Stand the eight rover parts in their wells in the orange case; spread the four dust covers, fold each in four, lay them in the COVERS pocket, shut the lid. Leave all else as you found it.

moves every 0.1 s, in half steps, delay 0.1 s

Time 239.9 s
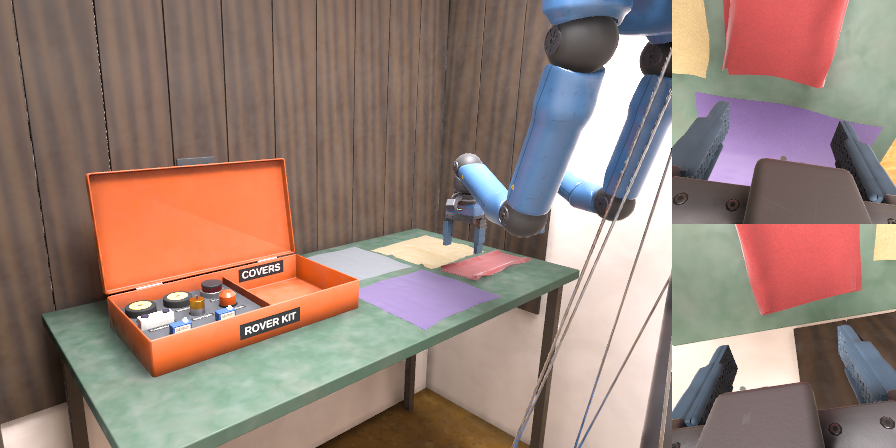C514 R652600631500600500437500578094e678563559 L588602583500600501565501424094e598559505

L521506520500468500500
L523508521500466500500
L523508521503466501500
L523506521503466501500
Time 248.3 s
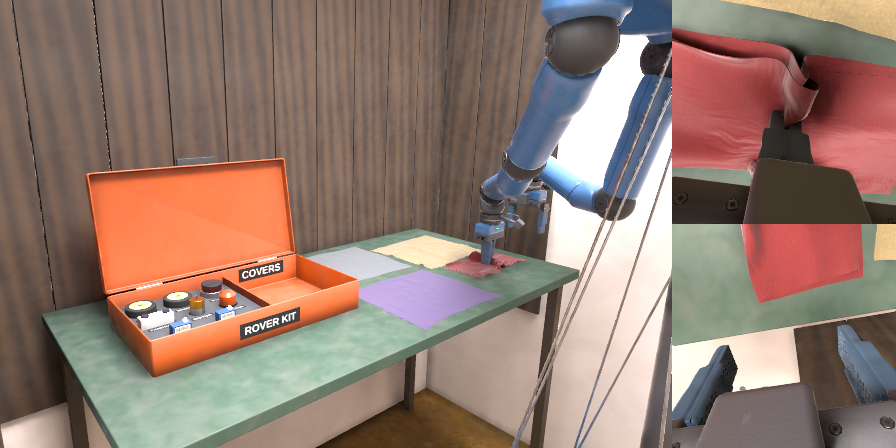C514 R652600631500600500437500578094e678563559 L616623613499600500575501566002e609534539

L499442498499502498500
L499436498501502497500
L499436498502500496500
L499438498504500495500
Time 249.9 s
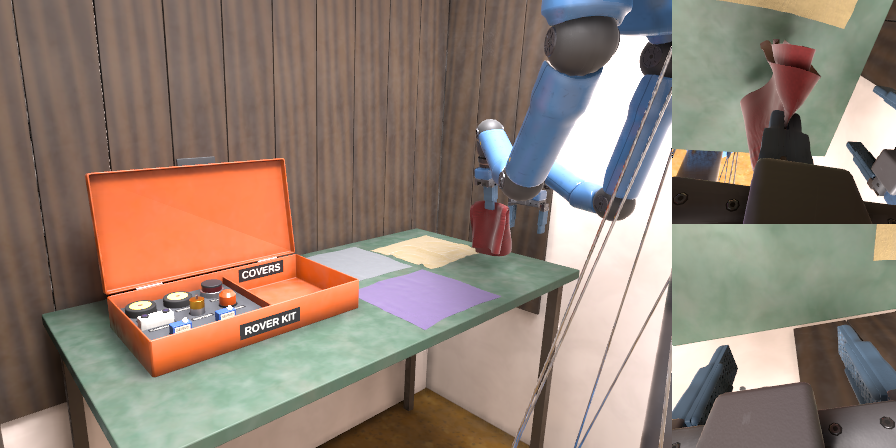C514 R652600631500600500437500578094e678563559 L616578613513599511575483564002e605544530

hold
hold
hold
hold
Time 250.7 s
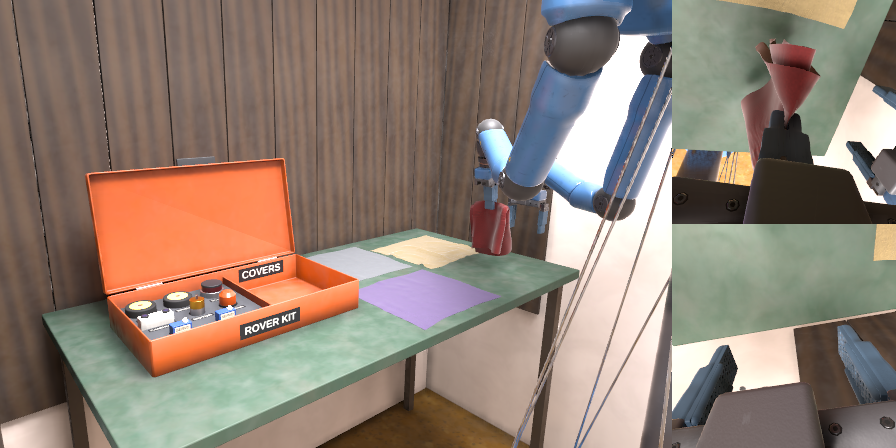C514 R652600631500600500437500578094e678563559 L616578613513599511575483564002e605544530

hold
hold
hold
L486496492502496499500
L471492483505490497500
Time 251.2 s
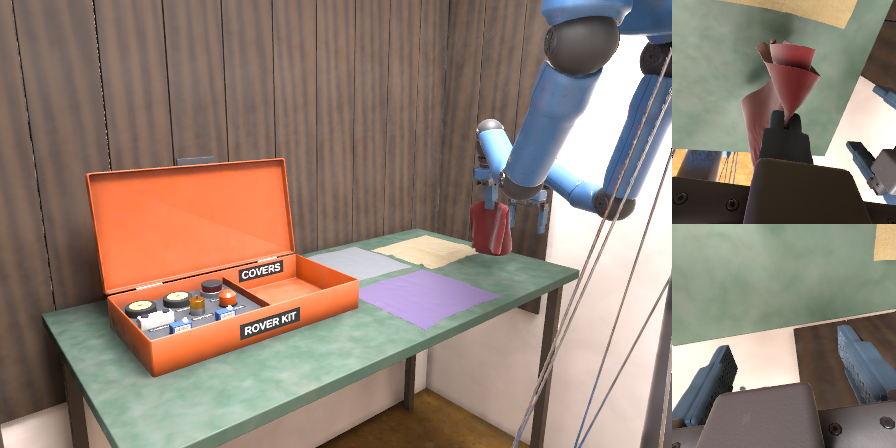C514 R652600631500600500437500578094e678563559 L616578613513599511575483564002e605544530

L453490473509484495500
L439488465510480494500
L431486460512476493500
L428486460513476494500
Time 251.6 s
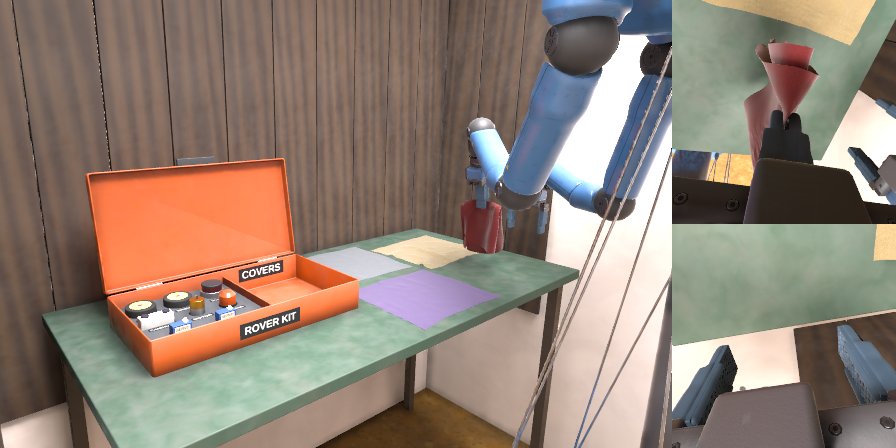C514 R652600631500600500437500578094e678563559 L606576607515597518566476571002e600550522

L428486460513476494500
L428486460512474493500
L426486461512474493500
L426486461512476493500
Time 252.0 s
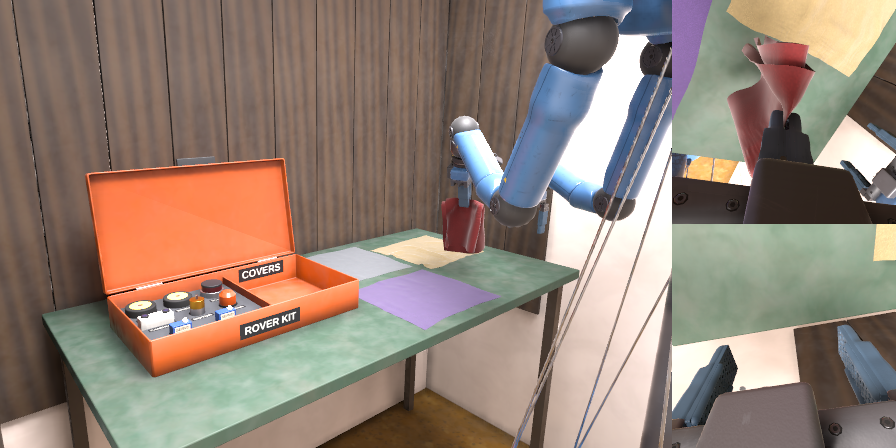C514 R652600631500600500437500578094e678563559 L590573598515594531550466579002e594556511

L424486460513476494500
L424486460513476494500
L425486462512474493500
L424486465512474493500
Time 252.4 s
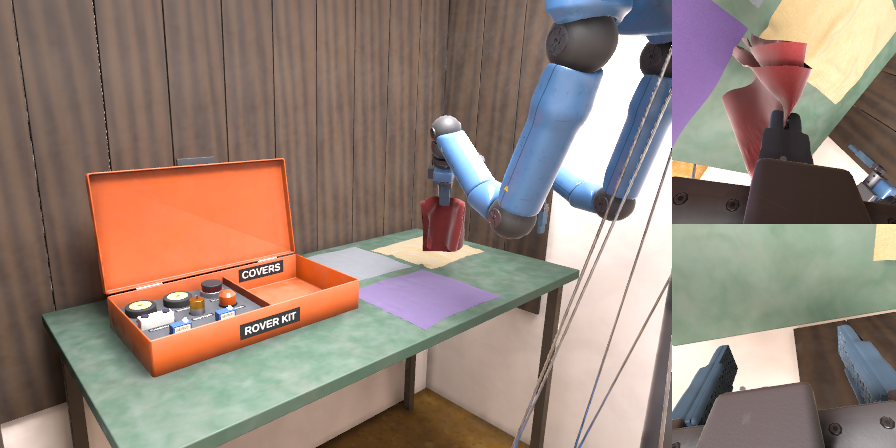C514 R652600631500600500437500578094e678563559 L573570589513589543533455583002e590560501

L422488466513476494500
L420490465511476495500
L418490466505476497500
L416492467500476500500
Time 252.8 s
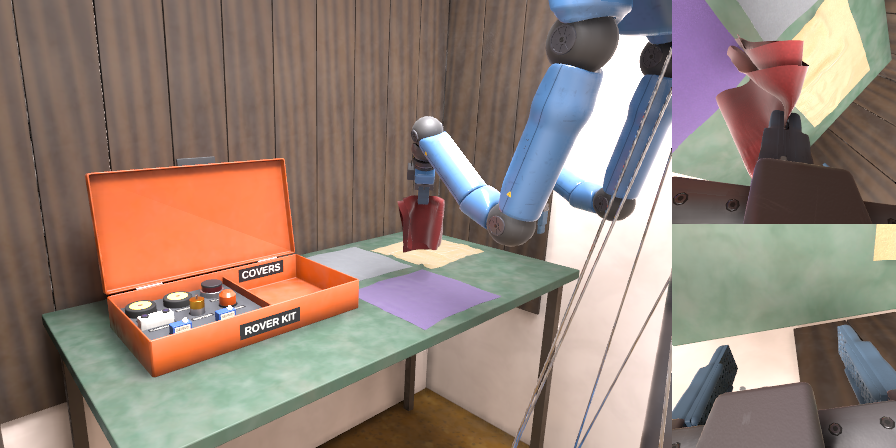C514 R652600631500600500437500578094e678563559 L555567581509584553514446583002e587561494

L416492470498478501500
L417492471500478500500
L417494471500478500500
L415496473498478501500
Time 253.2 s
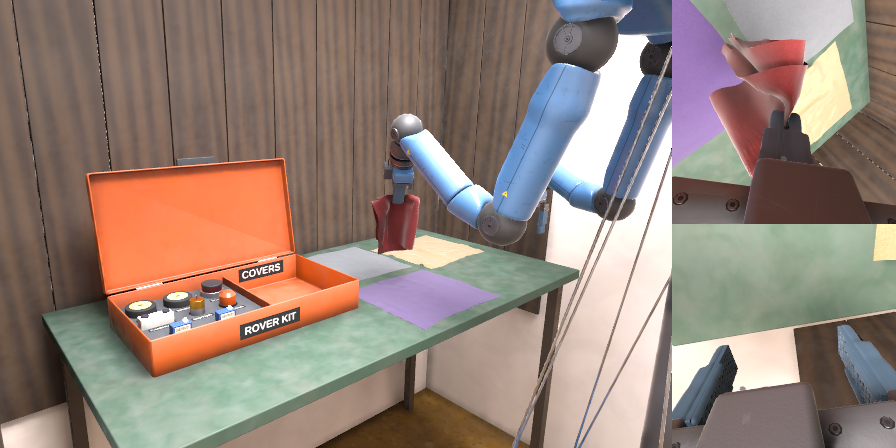C514 R652600631500600500437500578094e678563559 L537565574500584554499446584002e581560493

L413496474498478501500
L415494473500478500500
L415494473500478500500
L415494473498478501500
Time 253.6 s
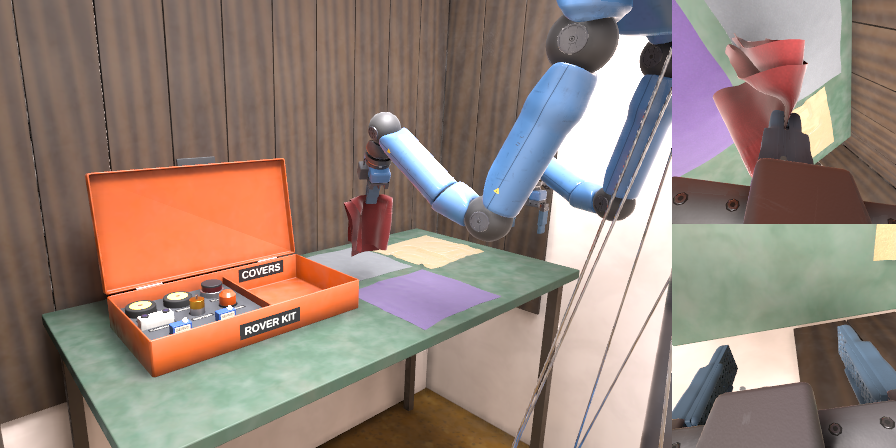C514 R652600631500600500437500578094e678563559 L517564568491584553485446583002e574558494

L415496473498478501500
L415496473498478501500
L413498474498478501500
L413500476500478500500
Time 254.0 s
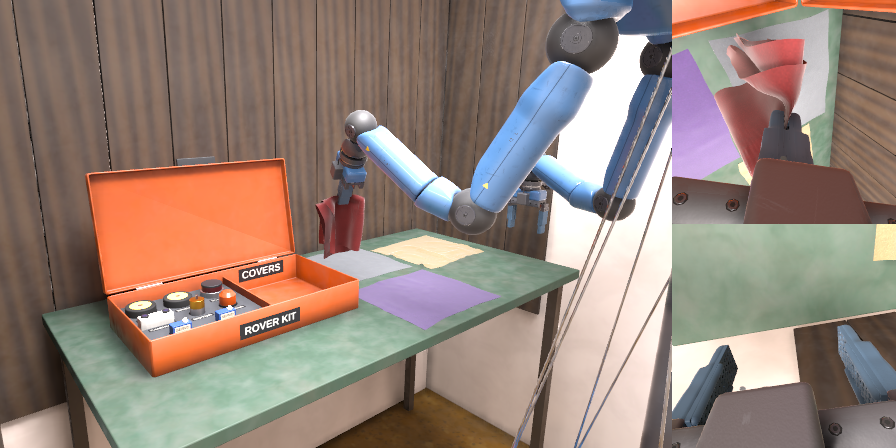C514 R652600631500600500437500578094e678563559 L498564562483585550471447580002e566555495

L414506478497478499500
L415510480494480499500
L416514481494482499500
L418518485493484497500
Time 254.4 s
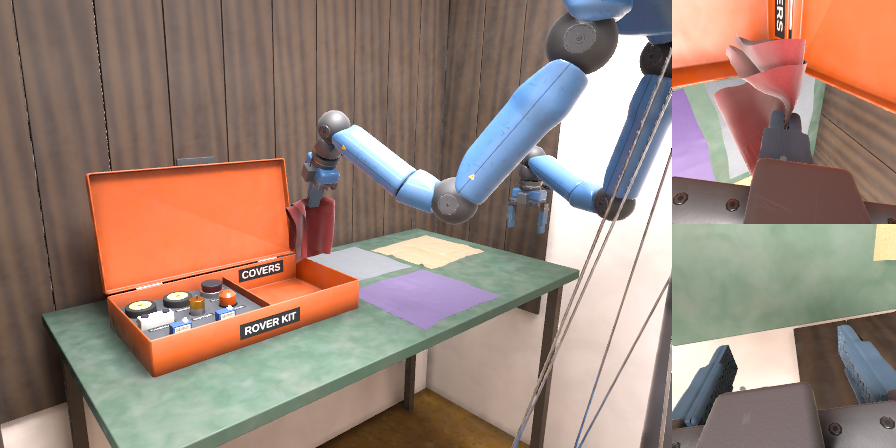C514 R652600631500600500437500578094e678563559 L478565557476586545458449575002e556549496

L423518486493486497500
L430516489494488499500
L443514491496488498500
L454512493496490498500
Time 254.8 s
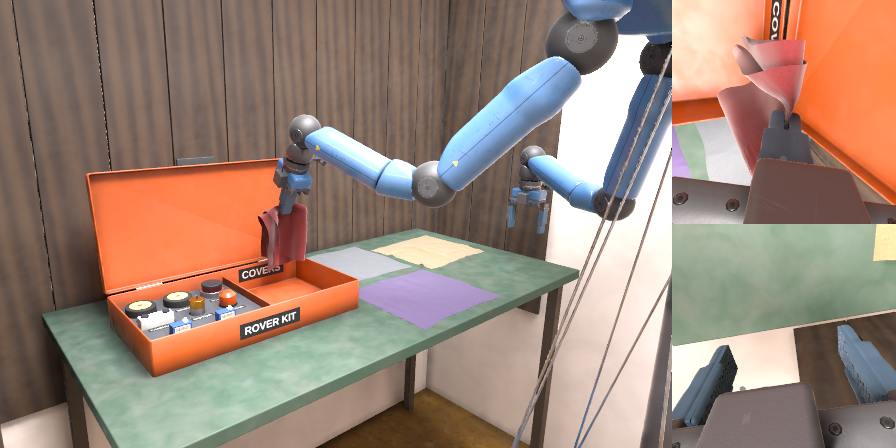C514 R652600631500600500437500578094e678563559 L461569554474589538449454572002e545541499

L466508495497494499500
L479504496497496499500
L490502499
L497500499
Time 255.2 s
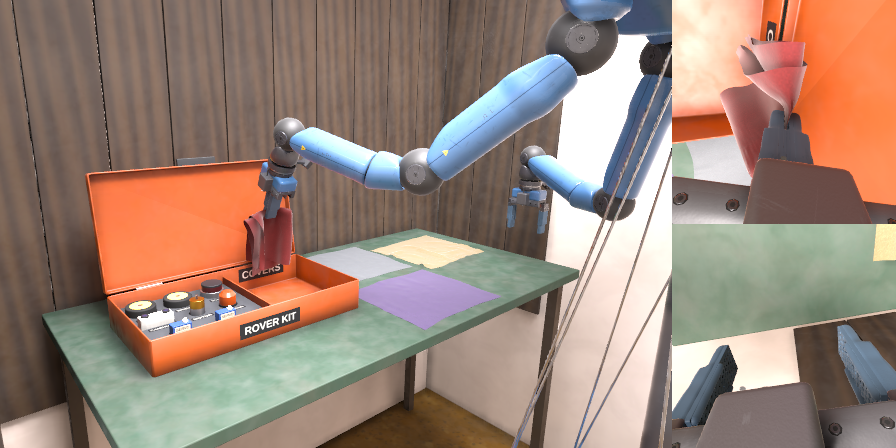C514 R652600631500600500437500578094e678563559 L453571553473590534444456571002e540535500

hold
hold
hold
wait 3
L500512500503498501500
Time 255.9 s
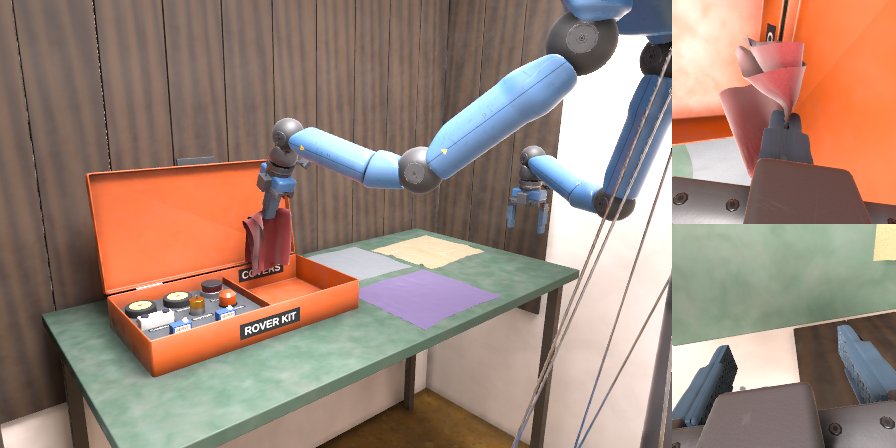C514 R652600631500600500437500578094e678563559 L453572553473590534444456571002e540535500

L500526500505498504500
L500538500506500506500
L498546501506500506500
L498552501506500506500
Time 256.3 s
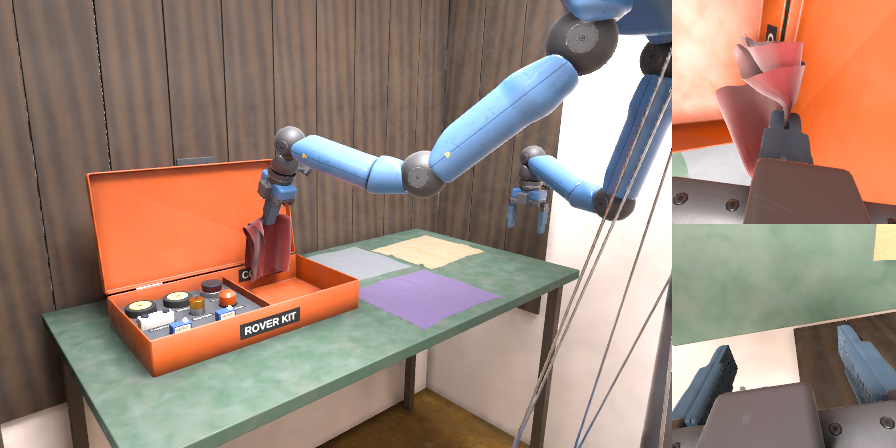C514 R652600631500600500437500578094e678563559 L453577553471588537445453569002e542537499

L502552499506500506500
L507546493505498504500
L512538485505498504500
L521524473504500502500
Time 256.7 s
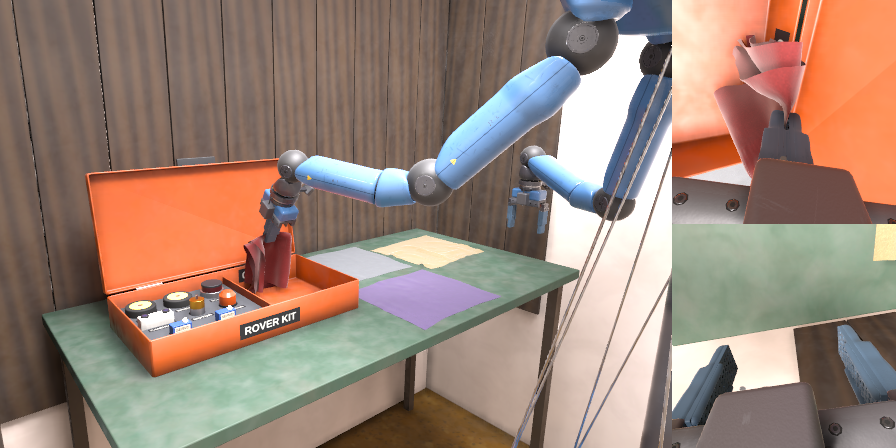C514 R652600631500600500437500578094e678563559 L453588553467586540446449567002e545541497

L530512465
L534508460
L533510458
L531514460499500498500
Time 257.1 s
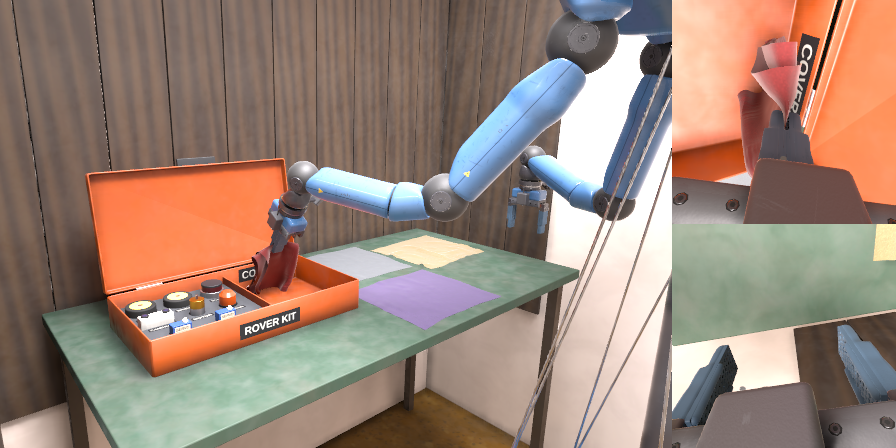C514 R652600631500600500437500578094e678563559 L459592546466585541447447566002e552548491

L531518462498500497500
L528518466496500498500
L524516471
L517512478499500498500
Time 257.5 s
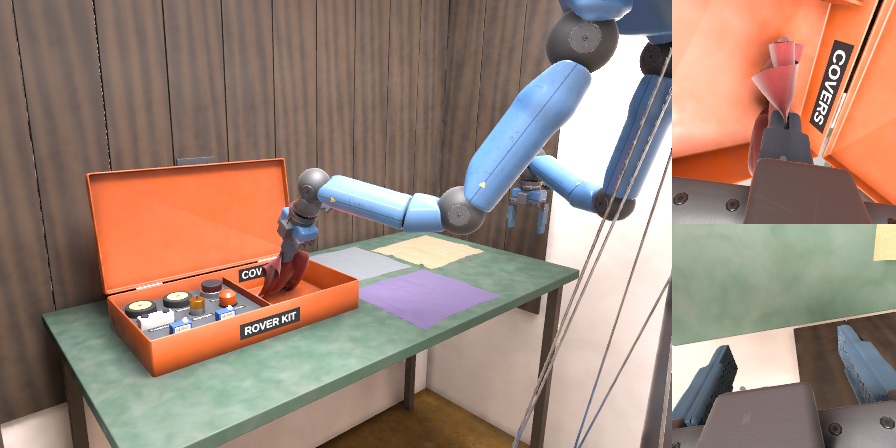C514 R652600631500600500437500578094e678563559 L466596537467586540446448567002e559554487

L512508485499500498500
hold
L502502499
hold
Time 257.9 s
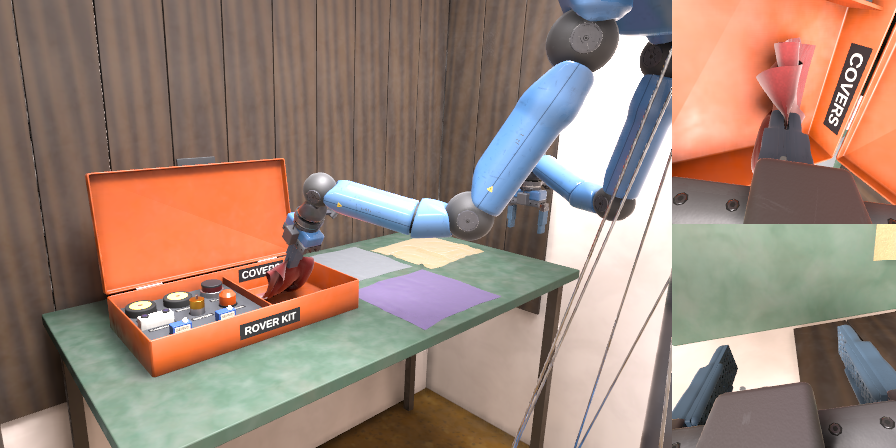C514 R652600631500600500437500578094e678563559 L468598534468586539446449567002e562555485

hold
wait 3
L506510491499500498500
L515520482496500498500
L521530473496500498500
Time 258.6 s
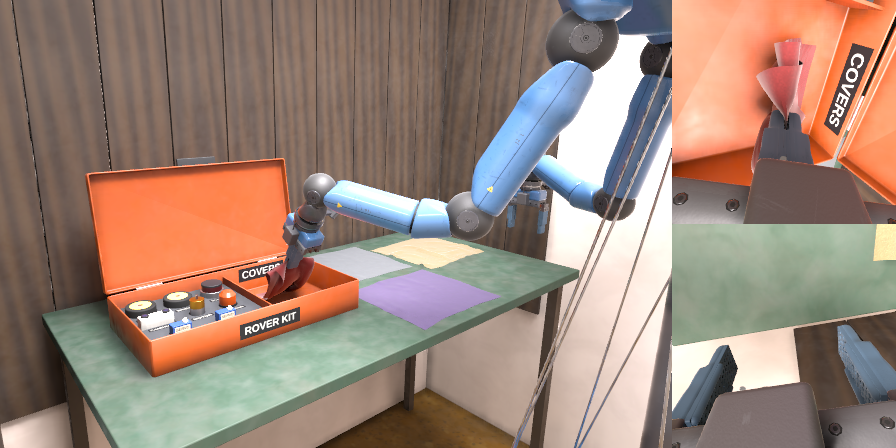C514 R652600631500600500437500578094e678563559 L469599533469587539446450567002e563556485

L523536469496500498500
L523542469495500496500
L520542471494500494500
L519542477494500494500
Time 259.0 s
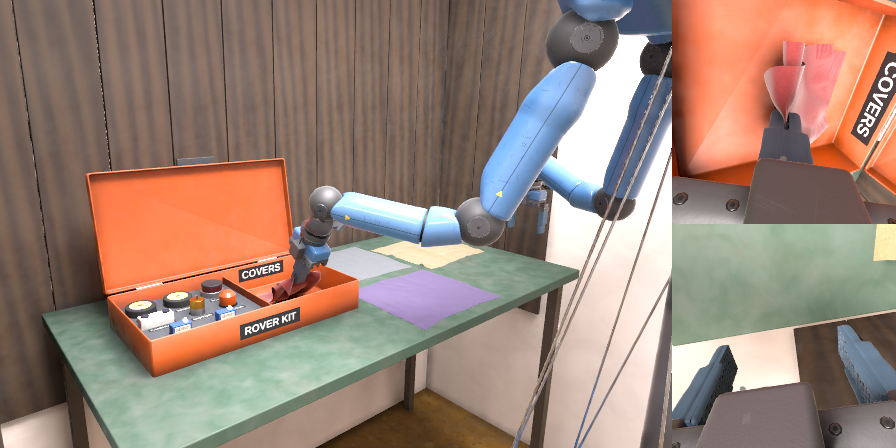C514 R652600631500600500437500578094e678563559 L474606527471588536445453569002e567558482

L515538482492500495500
L510530487493500497500
L509518492496500498500
L506510494
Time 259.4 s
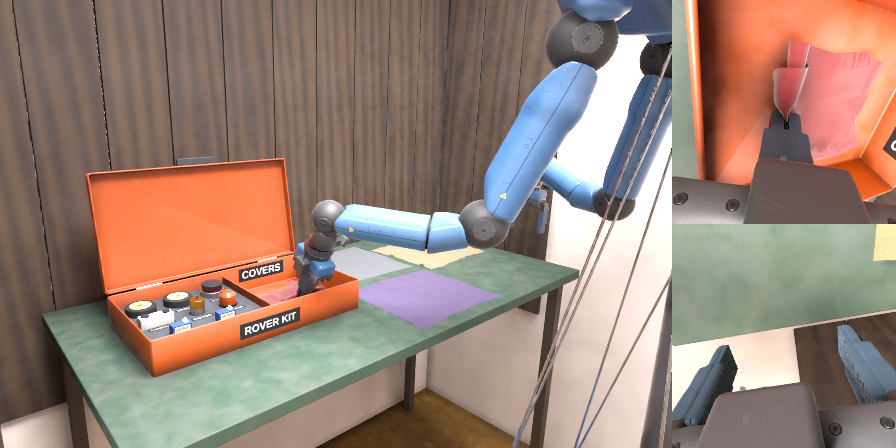C514 R652600631500600500437500578094e678563559 L477615523474591532443459571002e569559481

hold
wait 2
L500498500500500500530
hold
hold
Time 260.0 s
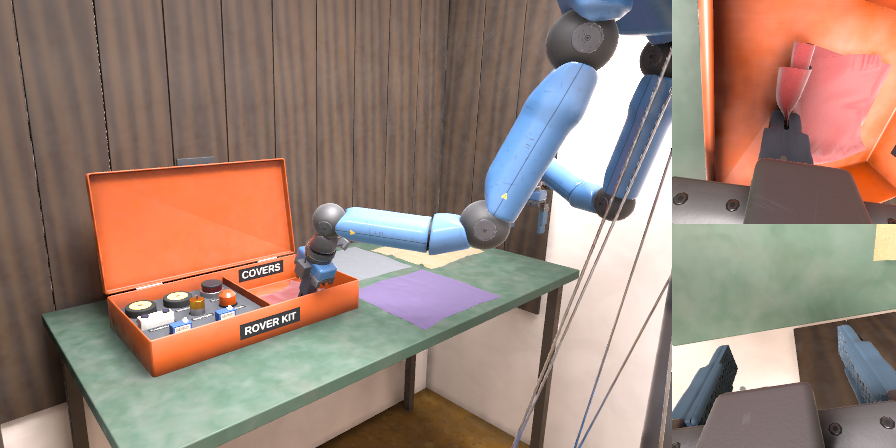C514 R652600631500600500437500578094e678563559 L477616522474591531443460571002e569559481

hold
hold
hold
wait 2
R489500490500500500460 L502490499500500500518
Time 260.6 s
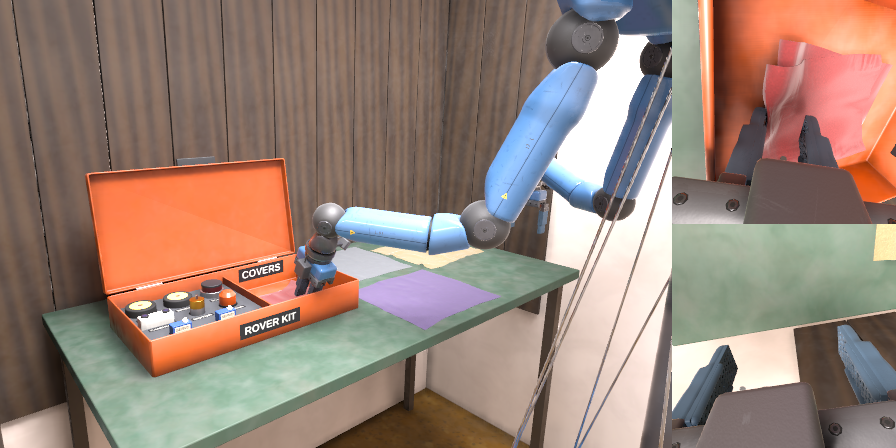C514 R652600631500600500437500578094e678563559 L477616522474591531443460571032e569559481

R475500478500500500460 L502478496
R459498464500502500460 L505468492
R448498454500502500463 L506456491
R440500448 L510446489502500499500
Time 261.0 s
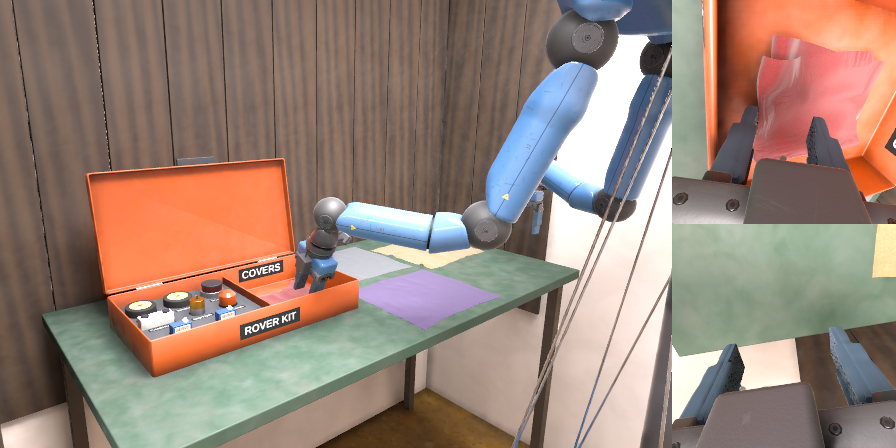C514 R647600627500600500437500578073e678563557 L478612521474591531443460571050e570559481

R436500446 L513442490
R436500446 L527450498497500495500
R436500446 L544462506491500494500
R435500444 L556476515490500492500
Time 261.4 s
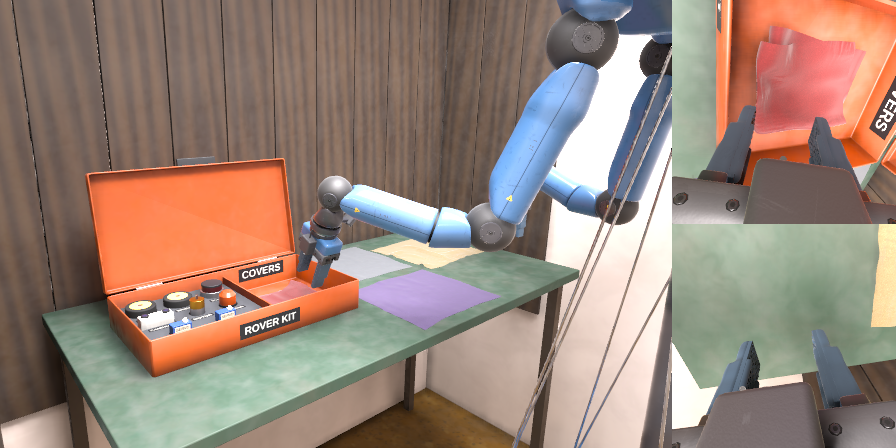C514 R633600615500600500438500578050e676564552 L482600520476592531442461571050e572560480

R435500444 L562488521489500490500
R436500446 L565494521489500490500
R436502446 L565496521489500490500
R435504444 L565500521487500490500
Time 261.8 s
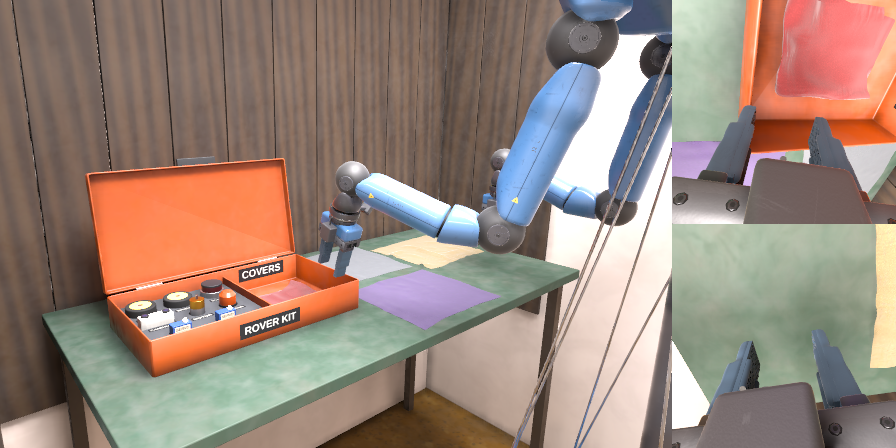C514 R618600603500600500438500578050e674564550 L495596523481595523440470574050e577562481

R435506444 L565504518487500490500
R436508446 L565512514488500488500
R436508446 L565518510488500488500
R436508446 L561520507489502490500
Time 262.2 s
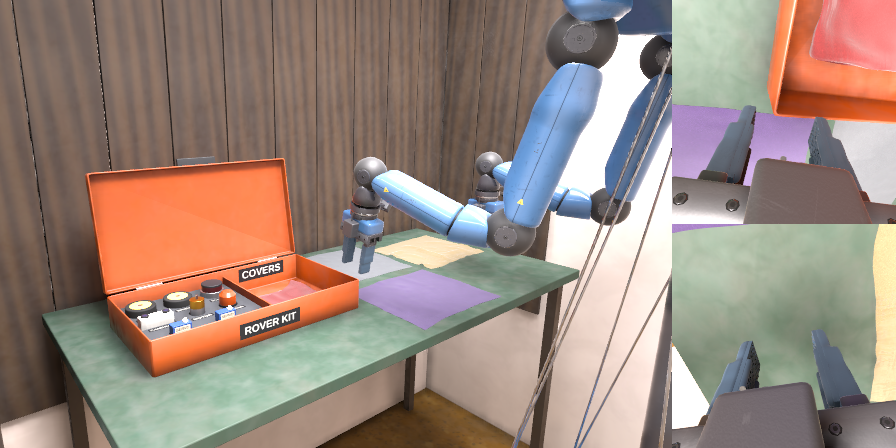C514 R604602590501600500438500578050e669563549 L510597527489598514438482576050e583563482

R438508444 L557522505489502490500
R440508448 L548520506490500492500
R447508453 L543518504490500492500
R455506462 L535514504493500493500
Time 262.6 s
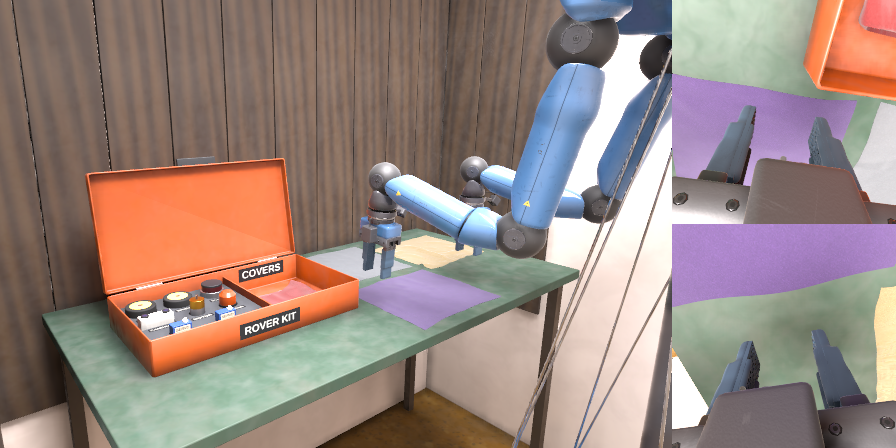C514 R590604578500600500438500578050e662562549 L522602529496600505437493578050e588564481

R465504470 L527510502495500496500
R474502476 L522508501496500498500
R482502483 L515506502498500497500
R490500492 L508502502
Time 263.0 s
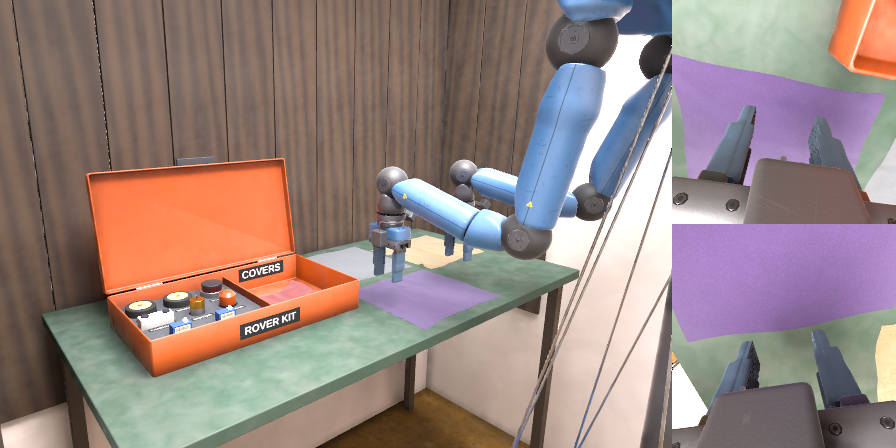C514 R581605571500600500438500578050e657560548 L529605529499600501437499578050e590564480

hold
hold
hold
hold
R503514501 L501512497
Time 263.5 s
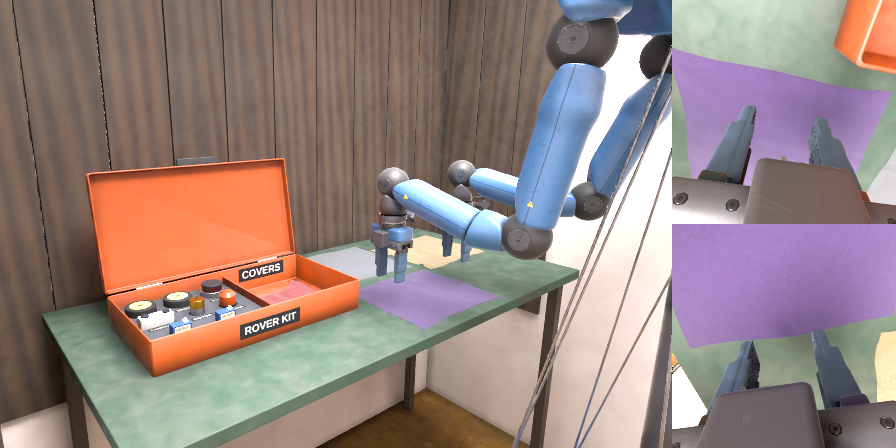C514 R580605570500600500438500578050e656560548 L530605529500600500437500578050e590564481

R504526502 L501526497
R504536502 L502536499
R504540502 L500540500
R505542504 L500544500
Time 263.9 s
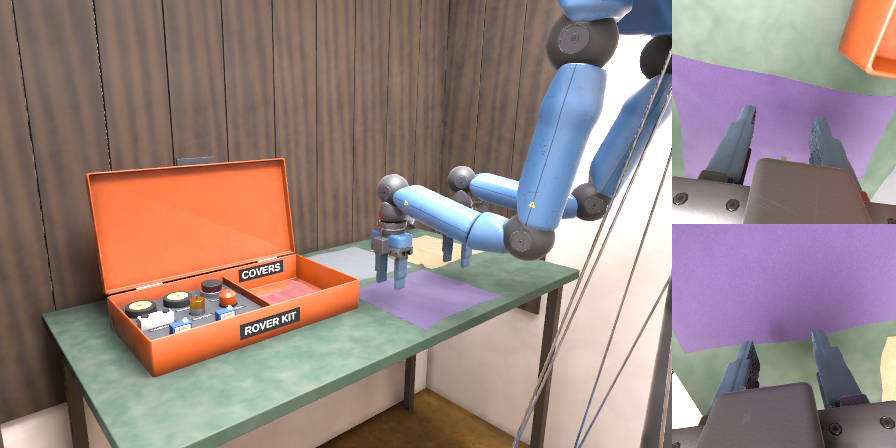C514 R581610570500600500438500578050e657560548 L530610529500600500437500578050e591564480

R505542504 L502544499
R504540502 L502540499
R503534501 L500534500
R503526501 L500526500
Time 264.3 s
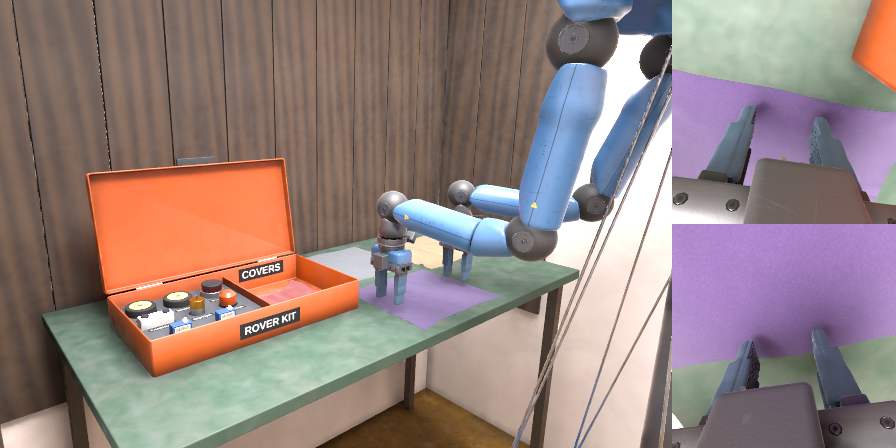C514 R582620571500600500438500578050e658561547 L530620529500600500437500578050e592565479

R501518502 L502518499
R500510500 L502510499
hold
hold
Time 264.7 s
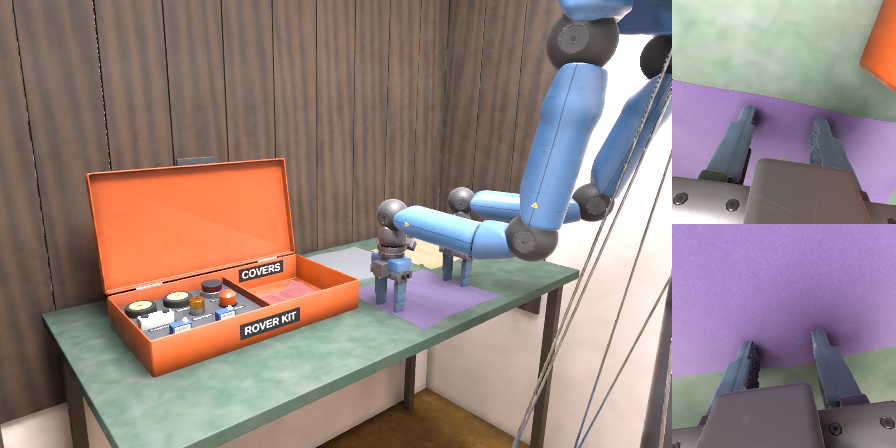C514 R582624571500600500438500578050e658560548 L530624529500600500437500578050e592564479

hold
R500504500500500500497 L500504500500500500497
hold
hold
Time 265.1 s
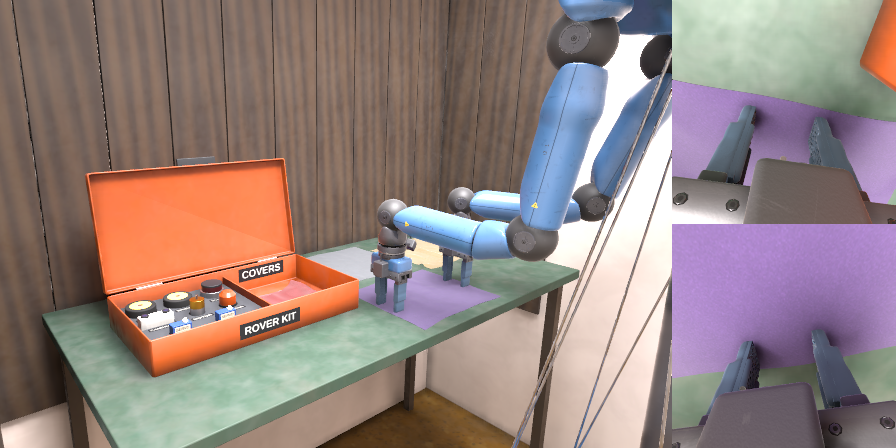C514 R582624571500600500438500578050e658560548 L530624529500600500437500578050e592565479

L500504500500500500497
R500504500500500500497
L500504500500500500497
R500504500500500500497
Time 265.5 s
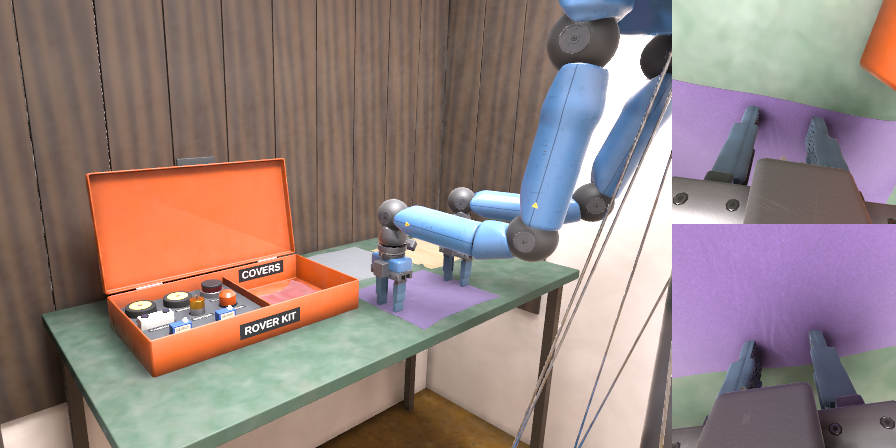C514 R582624571500600500438500578046e658561548 L530624529500600500437500578045e592565479

L500504500499500498497
R500504500500500500497
L499504498502500499497
R500504500500500500497
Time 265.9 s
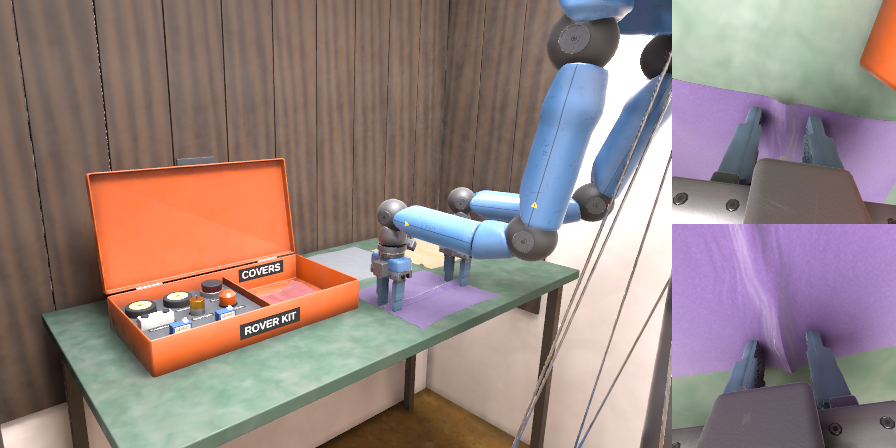C514 R582624571500600500438500578040e658560548 L530624529500600499437500578039e592564479

L502504499500500500497
R500504500500500500497
L500504500499500498497
R500504500500500500497
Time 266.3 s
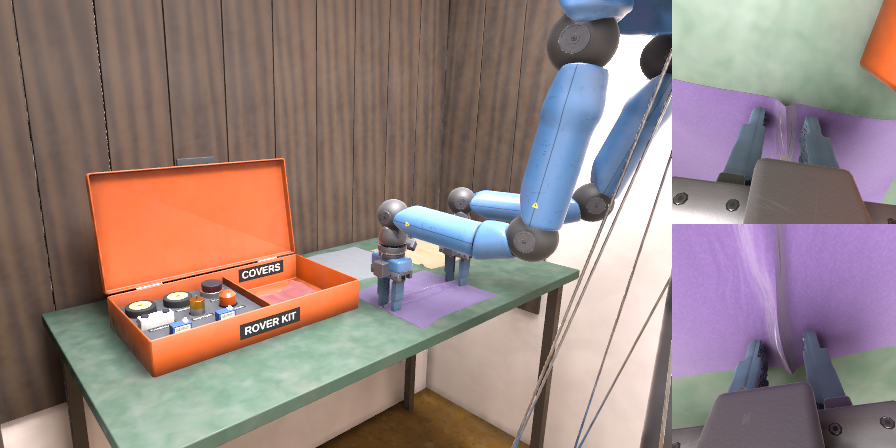C514 R582624571500600500438500578035e658561548 L530624529500600500437500578034e592565479

L500504500500500500497
R500504500500500500497
L500504500500500500497
R500504500500500500497
